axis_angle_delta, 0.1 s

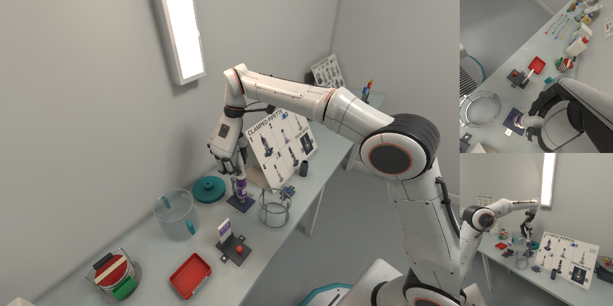R 628 125 212, 9 -32 -94, -19 93 -33, 21, tips 21 45 176, 34 87 178, 8 87 177, -14 61 79, -31 59 72. Base. Camera 159 446 702, 68 -42 -60, -57 -81 -9

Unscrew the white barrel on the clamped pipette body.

position: -0.2 0.0 0.2; rotation: -0.08 0.05 1.00 16.4; gripper: 0.6; thumb: 0.3 3.0 -1.1; index: -0.4 -1.5 -0.5; middle: 0.0 -1.3 -0.6; ring: 0.0 0.0 -0.1; little: 0.1 0.0 0.1
base: 0.0 0.0 0.0
